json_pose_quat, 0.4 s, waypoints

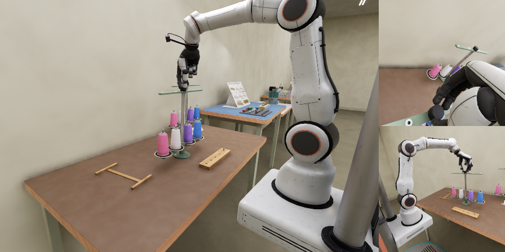R 675 -109 397, 0 0 -100, 79 -61 0, 26, tips 18 41 176, 35 87 178, 8 89 178, -14 61 80, -31 59 72. Base. Camera -11 640 458, 62 -73 -27, -76 -65 3
{"arm": {"position": [0.675, -0.109, 0.397], "rotation": [0.001, 0.898, 0.439, -0.002], "gripper": 0.026, "thumb": [0.018, 0.041, 0.176], "index": [0.035, 0.087, 0.178], "middle": [0.008, 0.089, 0.178], "ring": [-0.014, 0.061, 0.080], "little": [-0.031, 0.059, 0.072]}, "base": [0.000, 0.000, 0.000]}

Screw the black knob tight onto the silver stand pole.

{"arm": {"position": [0.667, -0.108, 0.431], "rotation": [0.001, 0.900, 0.435, -0.002], "gripper": 0.059, "thumb": [0.021, 0.024, 0.176], "index": [0.034, 0.108, 0.178], "middle": [0.009, 0.108, 0.178], "ring": [-0.014, 0.058, 0.089], "little": [-0.030, 0.056, 0.081]}}
